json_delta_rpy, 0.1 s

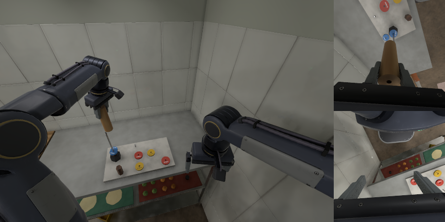R 295 -107 1121, 0 0 -100, 0 100 0, 110. L 499 339 1183, 7 25 -97, -97 26 0, 39. Base. Camera 58 7 1559, 78 6 -62, 8 -100 0

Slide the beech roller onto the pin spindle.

{"left": {"position": {"x": -3.2, "y": 5.8, "z": -1.7}, "grip": 0.26}}
